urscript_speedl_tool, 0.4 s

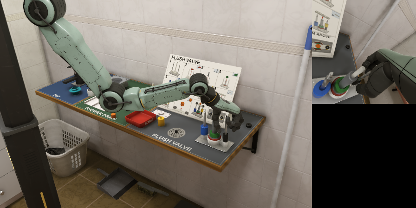R 258 704 1085, 3 100 -1, 98 -2 20, 42, tips 19 25 149, 31 86 150, 8 87 150, -14 49 75. Base. Camera 802, -3 47 88, 100 6 0

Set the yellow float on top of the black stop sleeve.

speedl(in_tool([-0.001, 0.001, -0.221, 0.00, 0.00, 0.00]), a=5)
rq_move(133)
set_thumb([0.000, -0.005, 0.000])
set_index([0.000, 0.008, 0.000])
set_middle([0.000, 0.009, 0.000])
set_ring([0.000, -0.001, 0.003])
set_base([0.000, 0.000, 0.000])
